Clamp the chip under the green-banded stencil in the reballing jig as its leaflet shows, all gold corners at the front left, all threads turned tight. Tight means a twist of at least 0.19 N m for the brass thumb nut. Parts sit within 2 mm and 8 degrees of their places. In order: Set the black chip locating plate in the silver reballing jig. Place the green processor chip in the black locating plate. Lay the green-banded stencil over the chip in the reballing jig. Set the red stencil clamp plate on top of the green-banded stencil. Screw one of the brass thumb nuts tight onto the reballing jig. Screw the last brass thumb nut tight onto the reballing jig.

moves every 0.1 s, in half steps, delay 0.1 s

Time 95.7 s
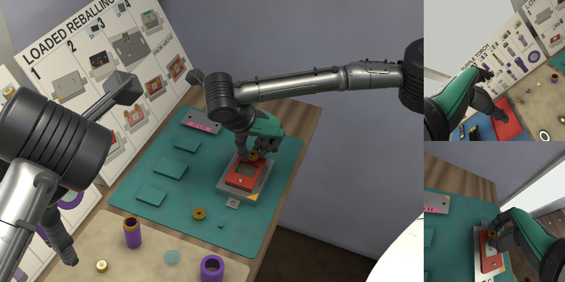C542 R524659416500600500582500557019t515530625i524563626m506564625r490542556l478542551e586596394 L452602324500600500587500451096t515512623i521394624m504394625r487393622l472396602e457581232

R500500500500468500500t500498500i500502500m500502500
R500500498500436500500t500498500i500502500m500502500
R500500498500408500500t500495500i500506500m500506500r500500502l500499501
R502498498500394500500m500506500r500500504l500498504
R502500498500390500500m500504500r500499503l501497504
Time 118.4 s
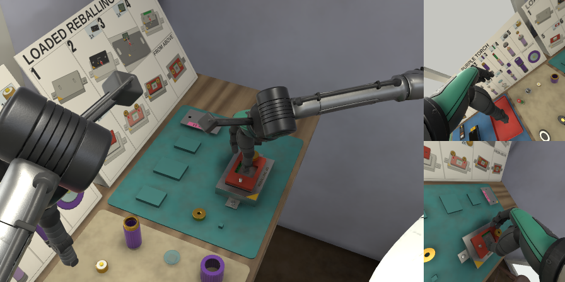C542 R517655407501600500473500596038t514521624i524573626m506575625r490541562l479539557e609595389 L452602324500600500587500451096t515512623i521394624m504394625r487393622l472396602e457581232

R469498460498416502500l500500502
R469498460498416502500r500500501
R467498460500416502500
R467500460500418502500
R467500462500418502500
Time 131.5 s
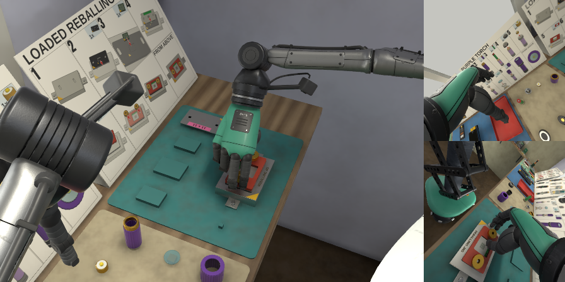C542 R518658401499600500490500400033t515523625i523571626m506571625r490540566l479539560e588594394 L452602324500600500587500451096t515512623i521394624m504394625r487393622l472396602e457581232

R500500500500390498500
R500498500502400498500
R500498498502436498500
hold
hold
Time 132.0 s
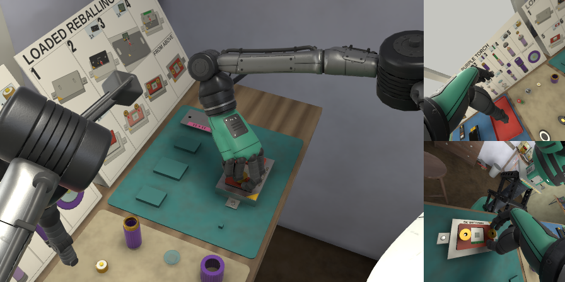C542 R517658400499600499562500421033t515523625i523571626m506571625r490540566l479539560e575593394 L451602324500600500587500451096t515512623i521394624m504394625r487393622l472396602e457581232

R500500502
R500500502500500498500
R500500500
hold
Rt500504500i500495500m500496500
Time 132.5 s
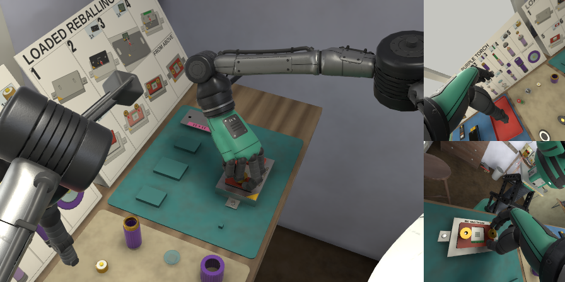C542 R517658400500600500562499422033t515523625i523571626m506571625r490540566l479539560e575594394 L451602324500600500587500451096t515512623i521394624m504394625r487393622l472396602e457581232

Rt500506500i500493500m500495500
R500498500502502500500i500493500m500495500
Rt500505500i500493500m500495500
R500498500500504500500t500504500i500497499m500495500
R500500500500504500500t500502500i500498499m500495500
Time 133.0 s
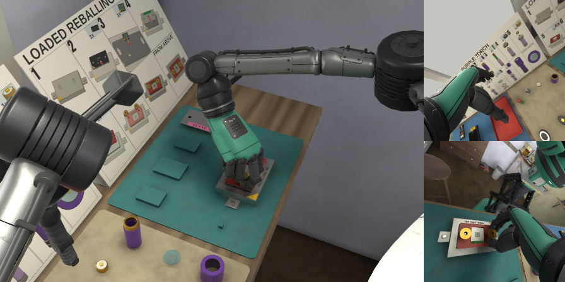C542 R518658400500600500561500421020t515529625i524564626m506565626r490540566l479539560e575594394 L452602324500600500587500451096t515512623i521394624m504394625r487393622l472396602e457581232

R500500500500514500500t500504499i500494499m500498499
R500500500500550500500t501509497i499492498m500497498r500500498l500501498e530496500
R500500502500588502500t501511497i499491498m500496498r500500497l501500497
R502500502500608502500t502511497m500495498l501500497
R502498500500612502500t502512497m500494498r500500497l501501497
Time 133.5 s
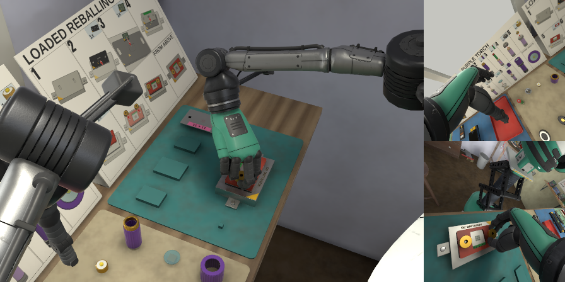C542 R518658401500600500523500403018t514531624i525562626m506564625r490540564l479539557e584594394 L452602324500600500587500451096t515512623i521394624m504394625r487393622l472396602e457581232

R500498500500612502500t503513496i498491497m500493497r500500497l501500497
R500500500500612502500t503514496i498490497l500500498
R502498500500614502500t503514496r500500497l500500498
R502498500500614502500l500500498
R502498500500612502500r500501497
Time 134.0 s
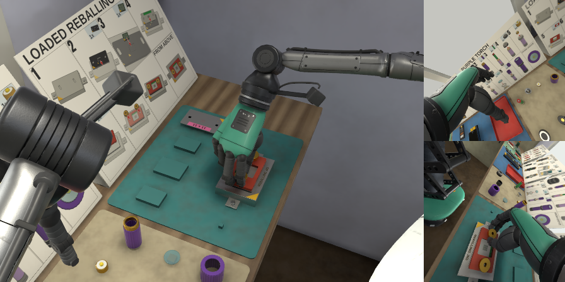C542 R518658401501600501431501428017t515531624i525562626m507563625r491540560l479540554e609595389 L452602324500600500587500451096t515512623i521394624m504394625r487393622l472396602e457581232

R500498500500608502500t503514496l500501498
R500498500500600502500e560504466 Le500500498
R500498500500592502500r499501499
R500500498502586502500
R500500498500586500500r499501499l500501499
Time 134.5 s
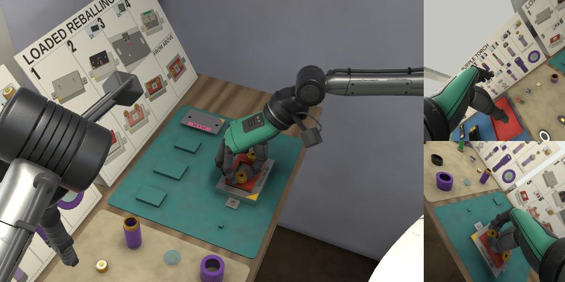C542 R518659401501600500400501508017t515531624i525562626m507563625r490541557l479541552e623595383 L452602324500600500587500451096t515512623i521394624m504394625r487393622l472396602e457581232

R500498498500586500500
R500498498500592500500
R498498498500598500500t503514496i497490497m499494498r500501499
R498500500500604500500
R498500500500608498500
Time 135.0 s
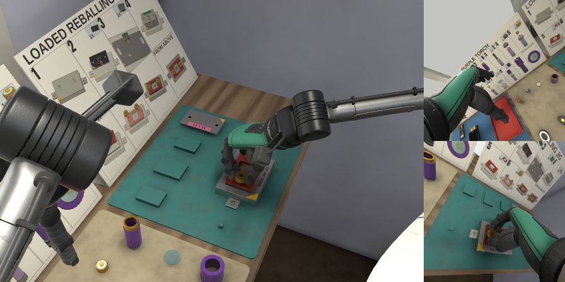C542 R518658401500600499437500578017t515530624i524562626m506563625r490542556l478541551e616595386 L452602324500600500587500451096t515512623i521394624m504394625r487393622l472396602e457581232

R498498500500612498500e393496545
R498498500500614496500
R500498500500614496500
R500500500500612496500e388498519
R498498500500612496500
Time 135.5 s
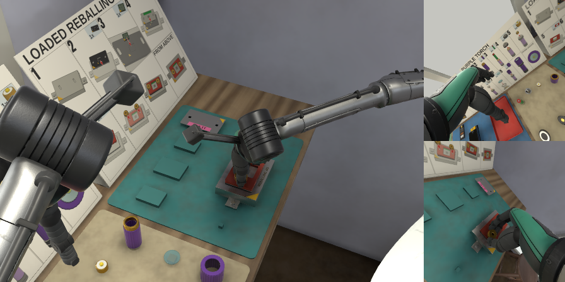C542 R518658401498600500530501595017t515530624i524561626m506562625r490543556l478541551e590595394 L452602324500600500587500451096t515512623i521394624m504394625r487393622l472396602e457581232

R498498500500612496500
R500498498498582498500
R500498498498538498500
R500498498498510498500t505515496m500495498
hold
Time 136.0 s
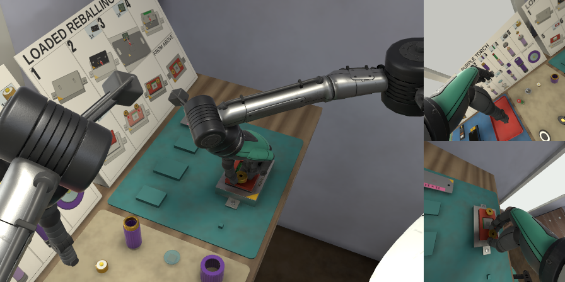C542 R517658400500600501582500557017t514530624i524561626m506563625r490543556l478541551e578596394 L452602324500600500587500451096t515512623i521394624m504394625r487393622l472396602e457581232

Rt504512497i499493498m500496499
Rt501505499i499497499m500498499
R500498500500498500500t499500500i500499500m500500499
R500498500500488500500t499499500i500501500m500501500
R500500500500476500500t499498500i500501500m500502500
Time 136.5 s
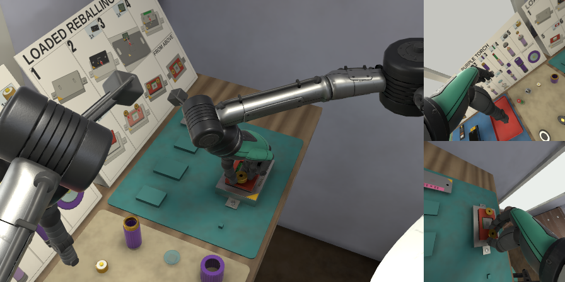C542 R517658400500600500582500558019t515529625i524563627m506564625r490543556l478541551e578596394 L452602324500600500587500451096t515512623i521394624m504394625r487393622l472396602e457581232

R500500500500448500500t500498499i500502499m500502500
R500500500500418500500t500496500i499503500m500504500e554488500
R502498498500398500500t500495500i499508499m500507500r500500503l500499504
R502498498500392500500i500506499m500505500r500499504l500499503
R502500498500390500500t501498500m500502500r500498507l501498506
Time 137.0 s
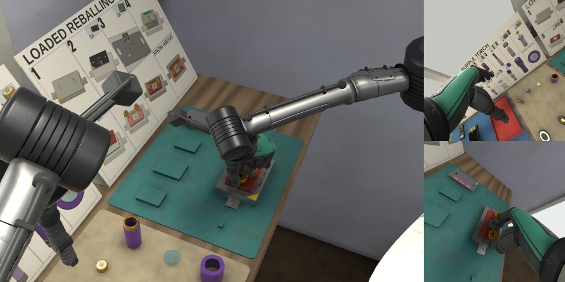C542 R517658400500600500532500595030t514524625i523569626m506570625r490542557l478541552e593595394 L451602324500600500587500451096t515512623i521394624m504394625r487393622l472396602e457581232

R502500500500390502500r500499504l500499503
R502500500500390502500r500500504l500500503
R504498500500390502500r500500502l500500502
R502498500500394502500r500500502
R502498500500400502500r500500502l501500502e563502464
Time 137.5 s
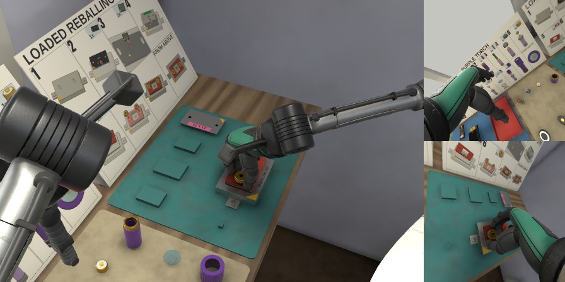C542 R518658401501600500440501580033t515523624i524571625m506571625r490541564l478540558e618595385 L452602324500600500587500451096t515512623i521394624m504394625r487393622l472396602e457581232

R502500502500406502500r500500502
R502500502500412502500r500499501
R500498504500416504500l500499501
R500498502498416502500
R500498502498414502500
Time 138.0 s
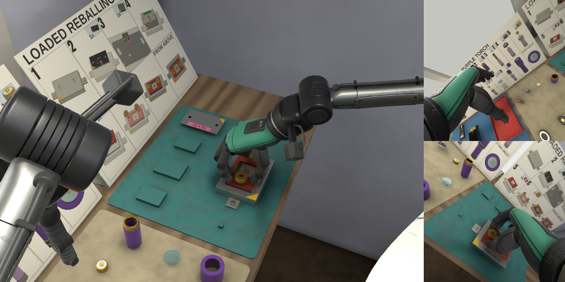C542 R518659401501600501401501512033t515523624i524571625m506570625r490540566l479539560e622595383 L452602324500600500587500451096t515512623i521394624m504394625r487393622l472396602e457581232

R500498502498410500500
R500500502498402500500
R498500500498394500500
R498498500498390500500e413496538
R498498500498390500500
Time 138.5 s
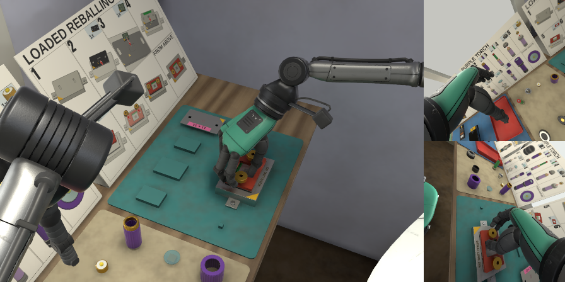C542 R518659401500600501426501433033t515523624i524571625m506570625r490540566l478539560e607595390 L452602324500600500587500451096t515512623i521394624m504394625r487393622l472396602e457581232

R498496500500390498500e394488529
R500502498500390498500
R498498500500390498500
R500500498500390496500e409494506
R498498498500390496500
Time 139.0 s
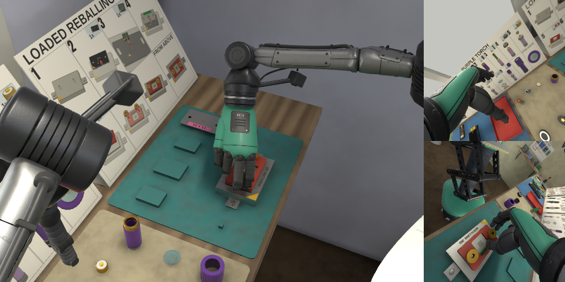C542 R518659401499600500514500401033t515523624i524571625m506570625r490540566l478539560e583594394 L452602324500600500587500451096t515512623i521394624m504394625r487393622l472396602e457581232

R498498500500406498500
R500498500500446498500
hold
R502500500502498498500
R500500500
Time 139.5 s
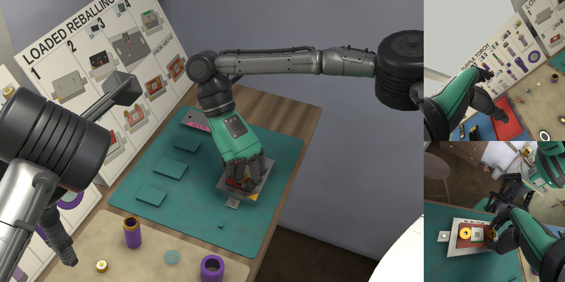C542 R518658400500600500562500421033t515523624i524571625m506570625r490540566l478539560e575593394 L452602324500600500587500451096t515512623i521394624m504394625r487393622l472396602e457581232

hold
Rt500505500i500497500m500496500
Ri500496500m500495500
R502500500500502500500t500505500m500495500
Rt500505500i500496500m500495500
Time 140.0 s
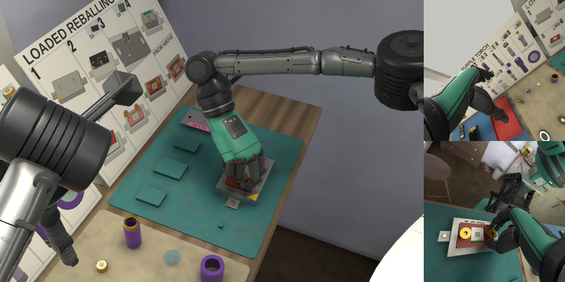C542 R517658401500600500562500421025t515527624i524568625m506567625r490540566l478539560e575593394 L452602324500600500587500451096t515512623i521394624m504394625r487393622l472396602e457581232

R502500500500502500500t500504500i500496500m500495500
R500498500500504500500t500504500i500496500m501500500
R500500500500522500500t500499500i500496501
R502500500500560500500t500502499i499500500m500498499
R502500500500594500500t500507498i499498499m499494498r500500499l500501499e558500502
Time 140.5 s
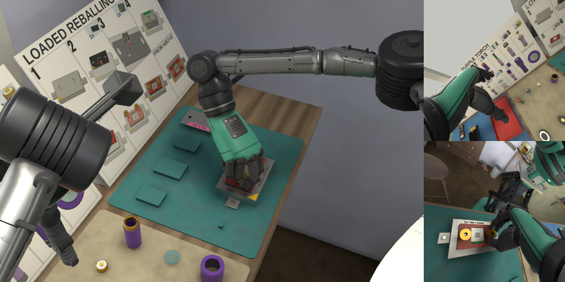C542 R518658401500600500552500415021t515529625i524564626m507565626r490540566l478539560e578594394 L451602324500600500587500451096t515512623i521394624m504394625r487393622l472396602e457581232

R502500500500608500500t501513497i499496498m499492498r500500497l501500497
R502498500500612502500t502514496i499495498m500492497l501501497
R502498500500612502500t502514496i499494498m500492497r500500497
R502498500500612502500i499494498r500500497l501500497
R502498500500612502500t502514496l500500498
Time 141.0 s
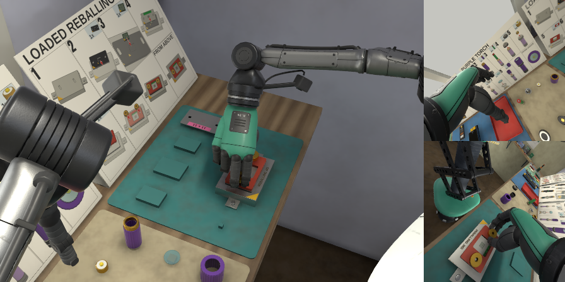C542 R518659401501600501461501408017t515532624i524564625m506564625r490540562l479540557e600595392 L452602324500600500587500451096t515512623i521394624m504394625r487393622l472396602e457581232

R502498500500612502500r500500497l500500498
R500498500500612502500r500501497l500500498
R500498500500608504500
R500498498502598504500i499493498r500501498l500501498
R500498498502590502500e540502477
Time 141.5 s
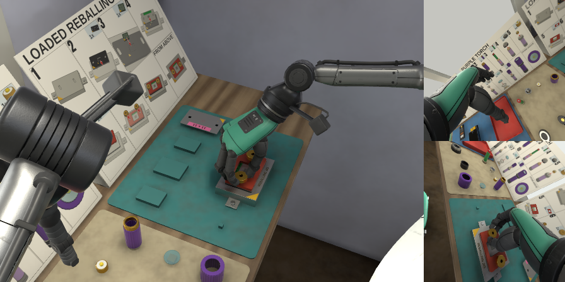C542 R518659401501600500402501480017t515532624i524564625m506563625r490541558l479540553e620595384 L452602324500600500587500451096t515512623i521394624m504394625r487393622l472396602e457581232

R500498498500586500500
R498498500498586500500t502513496r500501499l500501499
R498498500500588500500
R498498500500592500500
R498498500502598500500t502514496r499501499l500501499
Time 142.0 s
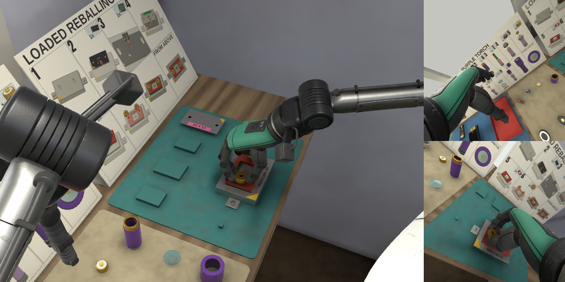C542 R518659401501600500416501554017t515531624i524563625m506563625r490542557l478541552e621595383 L452602324500600500587500451096t515512623i521394624m504394625r487393622l472396602e457581232

R498498500500606500500
R498498500500612500500e409500546
R498498502500612498500
R500498502502612496500e385488538
R500500502500614496500
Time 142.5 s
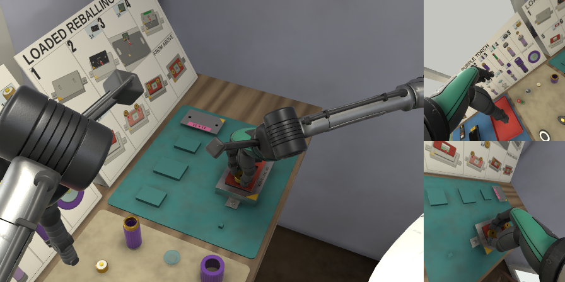C542 R518659400499600499494501600017t515531624i524563625m506563625r490542556l478542551e600595392 L452602324500600500587500451096t515512623i521394624m504394625r487393622l472396602e457581232

R500498502500614496500
R500498502498614496500
R500498500498608496500
R500498500500572496500
R500498500500532498500t504515496i499495499r500501500
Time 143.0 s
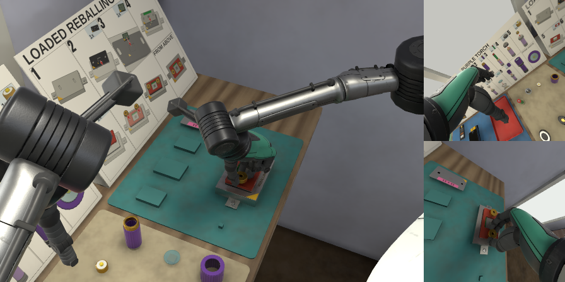C542 R517659400499600500578500562017t514531624i524562625m506563625r490542556l478542551e579596394 L452602324500600500587500451096t515512623i521394624m504394625r487393622l472396602e457581232

hold
hold
R502498500498498498500t503512497i499496499m500494498
R500498500498496498500t501505499i500498499m500498499
R500498500498486498500t499500500i500501500m500501500
